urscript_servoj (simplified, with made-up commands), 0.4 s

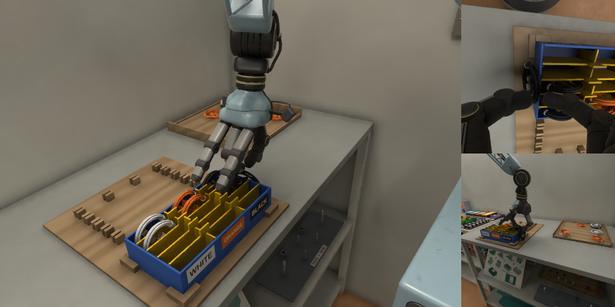R joints -44 42 -59 127 63 53 -156, 556 13 953, -2 18 -98, -12 98 18, 13, tips 0 -20 158, 30 124 157, 0 17 160, -30 125 157. Torso joints 550. Base. Camera 136 476 1339, 62 -62 -49, -73 -68 -5
servoj([-0.7600, 0.7390, -1.0251, 2.2223, 1.0972, 0.9208, -2.7289])
rq_move(233)
set_thumb([0.000, -0.020, 0.158])
set_index([0.030, 0.124, 0.157])
set_middle([0.000, 0.017, 0.160])
set_ring([-0.030, 0.125, 0.157])
set_torso([0.550])
set_base([0.000, 0.000, 0.0000])

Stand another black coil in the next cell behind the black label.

servoj([-0.7504, 0.7532, -1.0039, 2.2275, 1.1236, 0.8964, -2.7435])
rq_move(232)
set_index([0.030, 0.125, 0.157])
set_ring([-0.030, 0.125, 0.156])
